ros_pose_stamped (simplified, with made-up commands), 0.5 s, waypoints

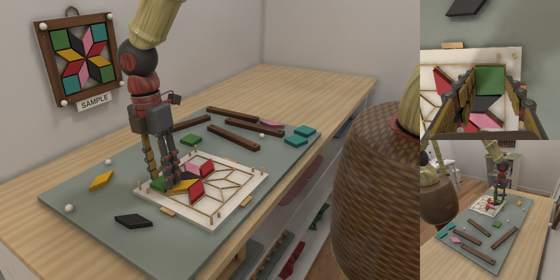R 525 276 59, -10 -1 -99, 99 7 -10, 48. Base. Camera 17 668 477, 59 -66 -46, -76 -65 -4
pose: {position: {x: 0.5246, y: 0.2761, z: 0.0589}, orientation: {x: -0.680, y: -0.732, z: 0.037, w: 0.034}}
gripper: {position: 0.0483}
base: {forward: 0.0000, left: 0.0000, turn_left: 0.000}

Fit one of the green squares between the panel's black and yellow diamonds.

pose: {position: {x: 0.5237, y: 0.2762, z: 0.0588}, orientation: {x: -0.680, y: -0.732, z: 0.038, w: 0.034}}
gripper: {position: 0.0633}
base: {forward: 0.0000, left: -0.0001, turn_left: 0.000}
